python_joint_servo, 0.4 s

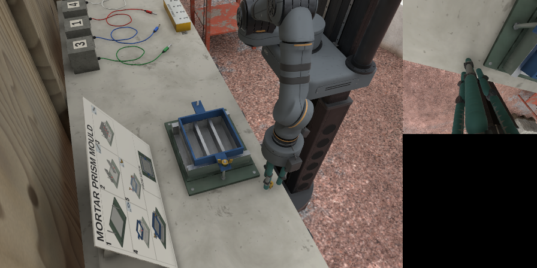R joints 6 -85 47 104 -8 33 7, 290 352 31, 0 0 -100, 89 -46 0, 34. Torso joints 816. Base. Camera 670 805 894, -21 -61 -77, -95 31 1
arm.servo_j([0.103, -1.475, 0.818, 1.823, -0.148, 0.583, 0.124])
arm.gripper.move(0.034)
torso.move(0.816)
base.move(0.000, 0.000, 0.000)

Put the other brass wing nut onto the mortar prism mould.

arm.servo_j([0.108, -1.480, 0.851, 1.820, -0.137, 0.544, 0.133])
